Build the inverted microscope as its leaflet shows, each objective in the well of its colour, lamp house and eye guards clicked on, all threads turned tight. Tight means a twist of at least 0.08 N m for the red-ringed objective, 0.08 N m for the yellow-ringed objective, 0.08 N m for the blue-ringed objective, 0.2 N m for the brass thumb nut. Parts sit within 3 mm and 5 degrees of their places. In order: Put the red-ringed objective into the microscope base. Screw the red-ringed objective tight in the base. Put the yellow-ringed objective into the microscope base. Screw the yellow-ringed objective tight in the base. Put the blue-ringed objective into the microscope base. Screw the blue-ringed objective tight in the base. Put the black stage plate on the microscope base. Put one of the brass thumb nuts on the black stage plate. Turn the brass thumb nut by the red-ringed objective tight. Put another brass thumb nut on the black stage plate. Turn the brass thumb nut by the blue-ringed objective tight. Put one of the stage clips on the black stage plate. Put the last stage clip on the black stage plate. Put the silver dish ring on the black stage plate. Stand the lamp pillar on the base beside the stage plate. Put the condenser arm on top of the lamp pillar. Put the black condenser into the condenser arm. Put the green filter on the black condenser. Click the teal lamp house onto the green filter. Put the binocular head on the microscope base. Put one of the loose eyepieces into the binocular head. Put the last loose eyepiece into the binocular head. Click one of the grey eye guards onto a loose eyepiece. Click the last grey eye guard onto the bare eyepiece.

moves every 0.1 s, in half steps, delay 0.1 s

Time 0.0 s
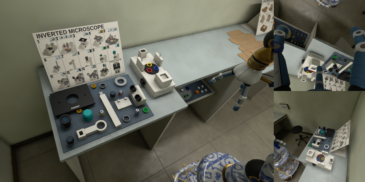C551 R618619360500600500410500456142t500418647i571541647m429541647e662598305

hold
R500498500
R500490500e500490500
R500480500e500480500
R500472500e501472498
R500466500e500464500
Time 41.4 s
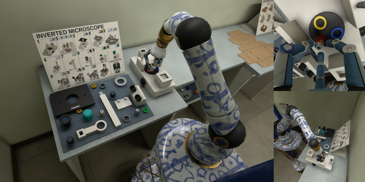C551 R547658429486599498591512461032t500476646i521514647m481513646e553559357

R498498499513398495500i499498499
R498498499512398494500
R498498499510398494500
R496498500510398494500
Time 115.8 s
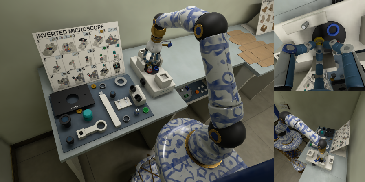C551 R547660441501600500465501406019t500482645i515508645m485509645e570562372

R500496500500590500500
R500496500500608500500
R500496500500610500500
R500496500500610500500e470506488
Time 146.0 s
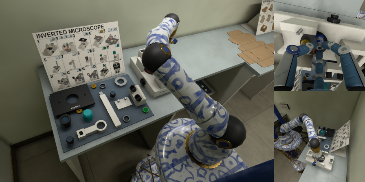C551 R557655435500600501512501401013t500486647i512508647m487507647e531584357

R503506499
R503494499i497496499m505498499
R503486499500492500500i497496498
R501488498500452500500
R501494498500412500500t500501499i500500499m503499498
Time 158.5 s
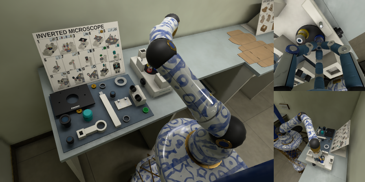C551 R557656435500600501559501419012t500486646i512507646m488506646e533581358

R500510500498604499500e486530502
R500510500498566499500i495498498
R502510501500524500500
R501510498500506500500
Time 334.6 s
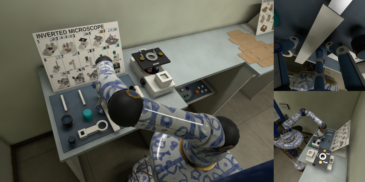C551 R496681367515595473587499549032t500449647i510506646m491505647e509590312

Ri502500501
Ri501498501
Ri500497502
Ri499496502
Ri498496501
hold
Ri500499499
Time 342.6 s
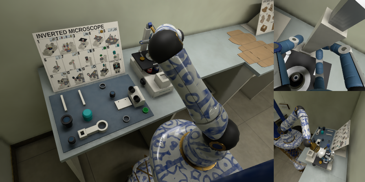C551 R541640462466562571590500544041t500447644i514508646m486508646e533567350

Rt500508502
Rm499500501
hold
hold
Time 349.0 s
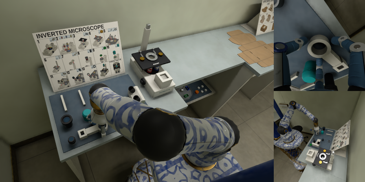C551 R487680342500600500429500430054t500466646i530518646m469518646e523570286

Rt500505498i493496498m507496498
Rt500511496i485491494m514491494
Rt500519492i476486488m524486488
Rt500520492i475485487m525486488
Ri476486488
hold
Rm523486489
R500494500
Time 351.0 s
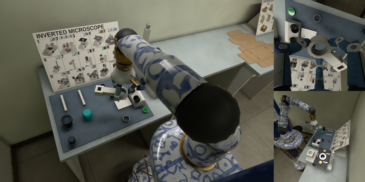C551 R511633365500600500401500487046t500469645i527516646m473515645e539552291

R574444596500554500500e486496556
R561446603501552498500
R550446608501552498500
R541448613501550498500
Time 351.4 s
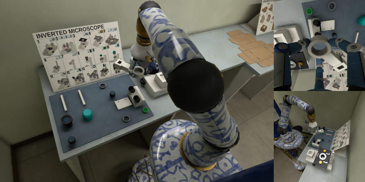C551 R525620387500600499404500528046t500469645i527516646m473515645e536552307

R535450617502548501500i477485488e477522607
R531450619502544501500e486528613
R530452617502540501500e503528619
R530456608502536501500e517528612
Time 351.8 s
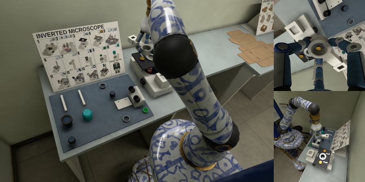C551 R532609413501600499419501559046t500469645i527516646m473516645e533558333

R526462594502528501500e525526601
R518478569504518502500e524520574
R511492545504510502500e518514546
R506496520
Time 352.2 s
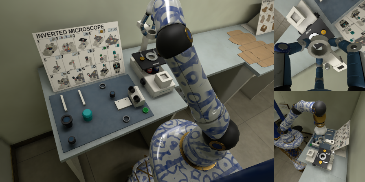C551 R537604429501600499429501571046t500469645i527516646m473516645e538563351

R501498507501502503500
hold
R500500500502500501500
hold
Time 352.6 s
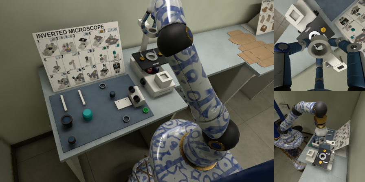C551 R537605430500600499430500571046t500469645i527516646m473516645e539563352

hold
R512500512
R522504524502500501500
R529506532
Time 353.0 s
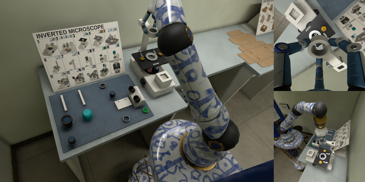C551 R539605432500600500430500571046t500469645i527515646m473516645e539563353

R531506533504500500500
R525506530
R522504524502502501500
R515502519
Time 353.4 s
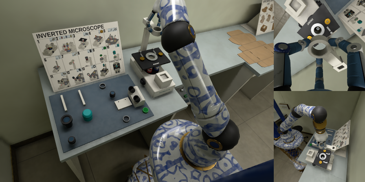C551 R545607439500600501430499572046t500469645i527515646m473516645e544565360

R510502511502500501500
R505506504
R502512501
R500518500e486510498
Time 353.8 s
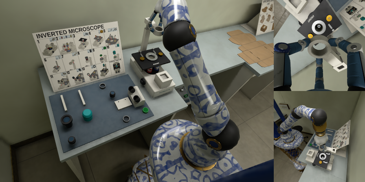C551 R547609441500600502430498572046t500469645i527515646m473516645e544566361

R500522500e486510498
R500524500
R501522498
R500514500
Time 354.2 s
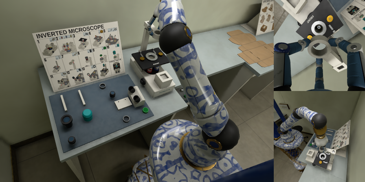C551 R547614441500600502430498572046t500469645i527516645m473515645e541568360

R500508500
hold
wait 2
Rt500509497i488492495m513493495
Rt500499500i499500500m501500500
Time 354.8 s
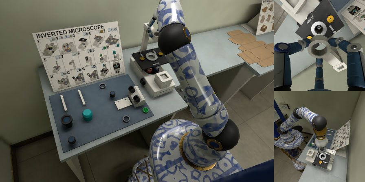C551 R547615441500600502430498572046t500469645i527516645m473516645e541568360

R500498500500500500500i501500500m499500500
Rt500499500i501501500m499501500
Rt500499500i501501500m499501500
Rt500498500i502501500m498501500
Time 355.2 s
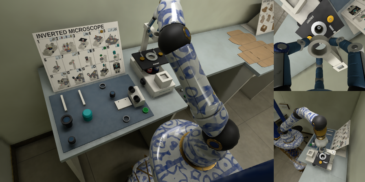C551 R547615441500600502430498572051t500467646i529517646m471517646e541568360

Rt500496500i503501500m497501500
Rt500497500i502501500m498501500
Rt500499500
Rt500499500i502501500m499501500
Rm498501500
R500498500t500498501
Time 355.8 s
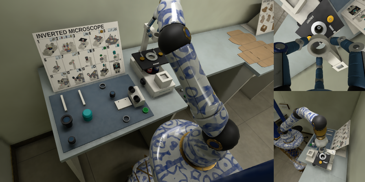C551 R547615441500600502430498572059t500463646i533519646m467519646e541568360

hold
R500498500i501501501
hold
R500498500
R499484497m499501501
R495462493
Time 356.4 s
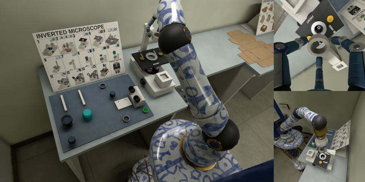C551 R547613441500600502430498572061t500461647i534520647m467519646e542567360

R474454472
R442466441e471480446
R417482418e454480420
R408492409e454482411
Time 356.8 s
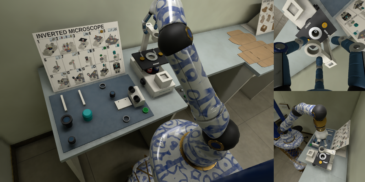C551 R535606430499600503430498572062t500461647i534520647m466520647e537563349

R411498408498500499500e460488412
R410500410e468494418
R408500409e473498423
R409500407e477500427
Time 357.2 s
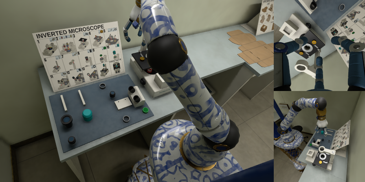C551 R517606412500600503430498572062t500461647i534520647m466520647e530561334

R409500407498498499500e479504432
R410500410e483506439
R409502412e487508445
R410500410497500501500e488512452
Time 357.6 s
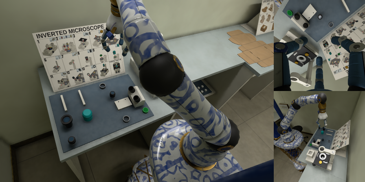C551 R496606392500600502430499571062t500461647i534520647m466520647e525562318

R411500408e487514458
R408500409e486516464
R408500409e486518473
R408502409497498501500e488520483
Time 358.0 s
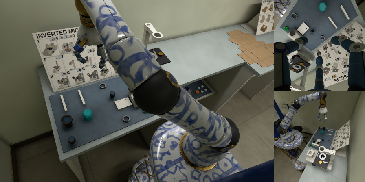C551 R473606369501600502430499571062t500461647i534520647m466520647e522566306

R410502410e491514496
R409506412
R418528421
R431566436
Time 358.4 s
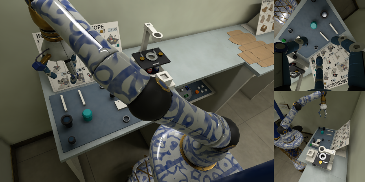C551 R456607351501600502430500571062t500461647i534520647m466520647e519570306

R452596457
R476616480e485540453
R494626495e486542451
R499628502499498502500e488542461
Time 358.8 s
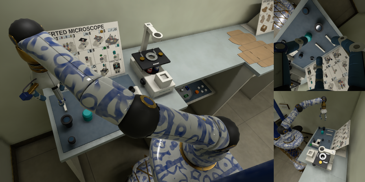C551 R447630343501600501429500571062t500461647i534520647m466520647e515578300

R501622503e487542472
R504610502e488540479
R502590501e489536486
R500566500e491530491
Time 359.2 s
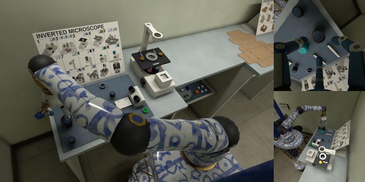C551 R447658343500600500429500570062t500461647i534520647m466520647e511590293

R502540501
R502514501
hold
R500500500
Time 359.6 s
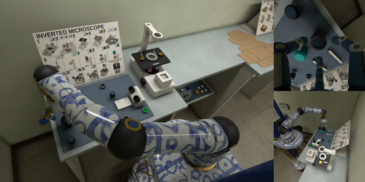C551 R447664343500600500429500570062t500461647i534520647m466520647e510592292

hold
hold
R502504501
R504512502500502500500
R506514501
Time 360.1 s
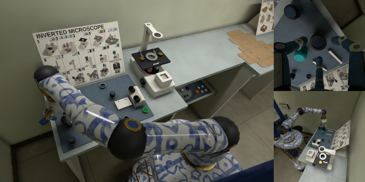C551 R447665343500600500429500571062t500461647i534520647m466520647e510593292

R504514500
R503514499
R502516501
R502516501
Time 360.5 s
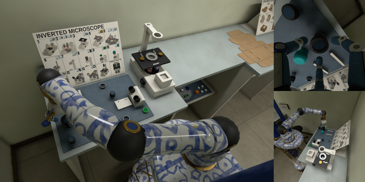C551 R448669343500600500429500571062t500461647i534520647m466520647e510594291

R500514500
R500508500
hold
R500500500
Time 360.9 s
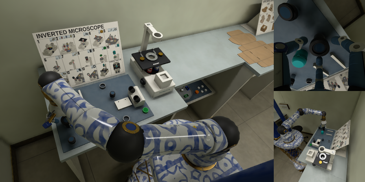C551 R448671343500600500429500571062t500461647i534520647m466520647e510595291

hold
Rt500503500i497498500m503498500
Rt500508500i492495500m508495500
Rt500512500i489493500m511494500
Rt500506500i495497500m505497500
Rt500506498i492496497m508496497
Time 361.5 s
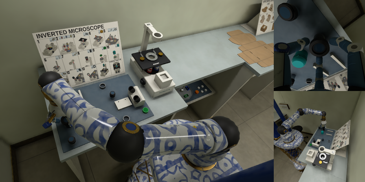C551 R448671343500600500429500571045t500470647i527515647m473515647e510595291

Rt500511496i485492494m514492494
Rt500517493i478487489m522488489
Rm521488490
hold
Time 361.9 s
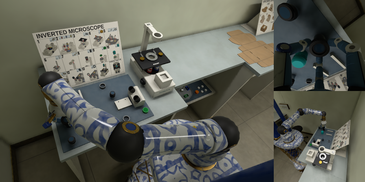C551 R448671343500600500429500571042t500472646i525514646m475514646e510595291

hold
R500496500
R500494500
R500486500
R502464501
R502438501e508474502
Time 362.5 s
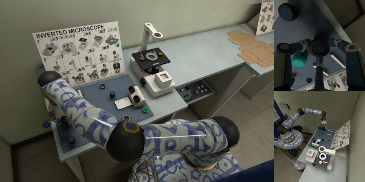C551 R448668343500600500429500571042t500471646i525514646m475514646e510592292

R500408500e513464504
R502384501e515456510
R517376510
R534382521500500500500
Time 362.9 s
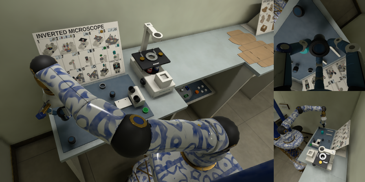C551 R449647344500600501429499571042t500471646i525514646m475514646e514583293

R560404538
R581428553e531448500
R597446562e530454497
R604460566e531456500
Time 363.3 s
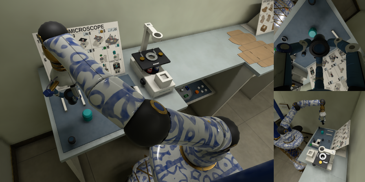C551 R463627353499600501429499571042t500471646i525514646m475514646e521570294

R606466566503500499500e530458506
R605468568e530462512
R605466568e527464522
R606466571e525464527
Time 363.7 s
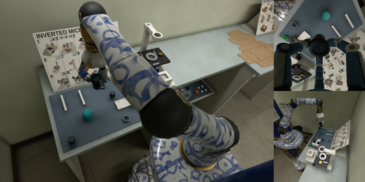C551 R487619368498600501429498571042t500471646i525514646m475514646e528561297

R602466574e522468537
R595466579e519474547
R589466587e517480561
R583466595503498499500i480487490m521490491e514484573
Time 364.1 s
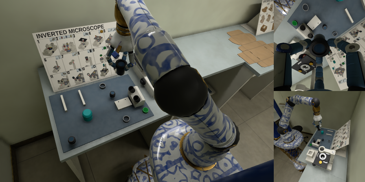C551 R509612384499600501429498571041t500471646i525514646m475514646e533554308

R576466601e511492583
R570464603e513500593
R568464604e517506599
R568464604e521510603
